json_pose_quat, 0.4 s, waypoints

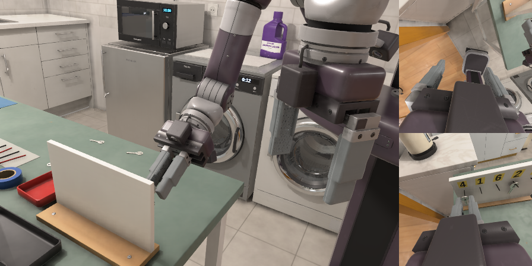R 574 53 110, 67 55 -51, 63 -78 -1, 17. L 443 240 241, 0 0 -100, 0 -100 0, 94. Base. Camera 676 483 418, -34 -84 -42, -94 35 6
{"right": {"position": [0.574, 0.053, 0.110], "rotation": [0.170, -0.819, -0.288, -0.466], "gripper": 0.017}, "left": {"position": [0.443, 0.240, 0.241], "rotation": [0.000, 1.000, 0.000, -0.001], "gripper": 0.094}, "base": [0.000, 0.000, 0.000]}

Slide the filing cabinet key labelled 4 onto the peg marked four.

{"right": {"position": [0.575, 0.054, 0.109], "gripper": 0.012}}
